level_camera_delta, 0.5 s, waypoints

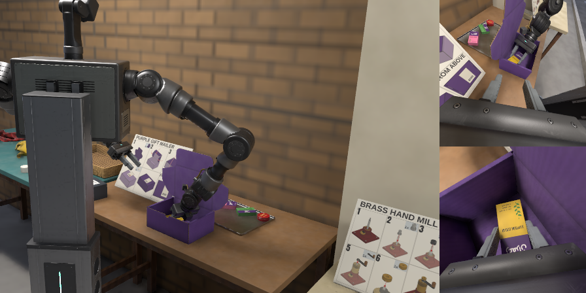R -145 760 1613, -34 77 53, 84 0 54, 54. L -356 561 1732, 72 61 -33, -41 0 -91, 45. Base. Camera 787, 1 25 97, 100 -5 0

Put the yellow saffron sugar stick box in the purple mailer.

R500504500500500500514 L500500500
